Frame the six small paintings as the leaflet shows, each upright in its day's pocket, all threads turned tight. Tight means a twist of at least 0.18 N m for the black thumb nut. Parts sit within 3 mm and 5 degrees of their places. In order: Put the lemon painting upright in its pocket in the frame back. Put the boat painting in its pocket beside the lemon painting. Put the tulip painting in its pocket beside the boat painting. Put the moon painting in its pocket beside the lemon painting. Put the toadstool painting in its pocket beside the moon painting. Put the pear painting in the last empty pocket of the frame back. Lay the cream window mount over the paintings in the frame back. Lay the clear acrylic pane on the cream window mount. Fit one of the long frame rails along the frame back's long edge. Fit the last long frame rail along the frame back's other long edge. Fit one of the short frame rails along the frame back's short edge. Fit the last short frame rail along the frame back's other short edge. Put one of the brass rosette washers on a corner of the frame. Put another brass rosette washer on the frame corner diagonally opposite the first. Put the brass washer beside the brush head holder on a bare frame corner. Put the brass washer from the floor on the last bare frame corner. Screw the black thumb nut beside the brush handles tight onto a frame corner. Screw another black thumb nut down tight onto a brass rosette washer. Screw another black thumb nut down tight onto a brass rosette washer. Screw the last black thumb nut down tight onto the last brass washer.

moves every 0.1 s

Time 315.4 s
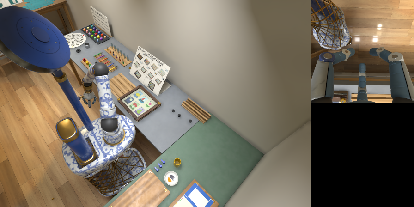C554 R361822482484598486476510596040t500472646i524514646m476514646e415701457

R511502494
R504500498501498498500
R501500500
hold
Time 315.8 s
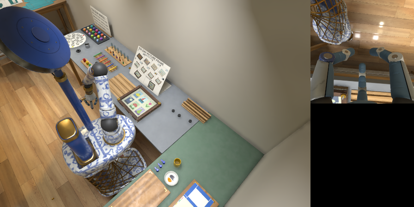C554 R365823479490599489468508595040t500472646i524514646m476514646e415700455

hold
B500502500
B500505500
B499509500
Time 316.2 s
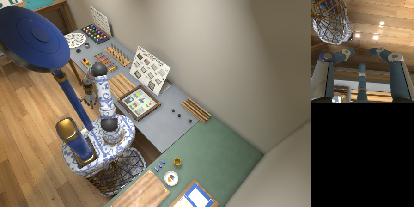C554 R365823480490599489468508595040t500472646i524514646m476514646e414700456

B498513500
B498517500
B498521501
B498524501
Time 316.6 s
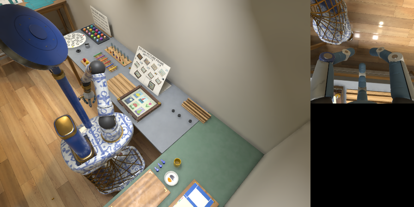C554 R360823485490599489468508595040t500472646i524514646m476514646e410700461

B498527500
B497530500
B497533501
B496536501
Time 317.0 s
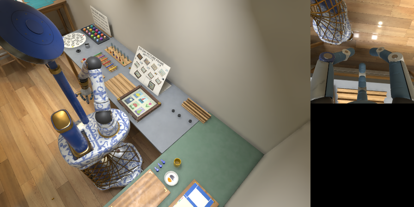C554 R352823495490599489468508594040t500472646i524514646m476514646e402700471

B496539501
B496541500
B496542501
B496543501
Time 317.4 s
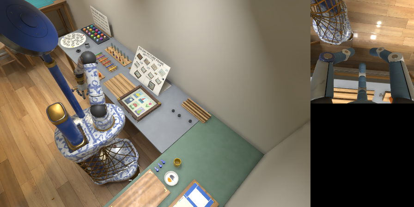C554 R341823508490599488468508594040t500472646i524514646m476514646e391700484

B496544501
B496546500
B495546500
B495547501
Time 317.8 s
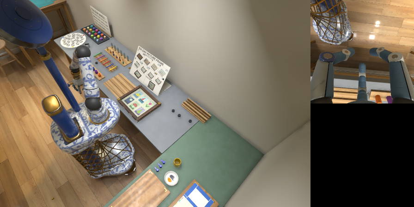C554 R329823522490599488468508594040t500472646i524514646m476514646e379700499

B496546501
B496546501
B496545501
B495544501
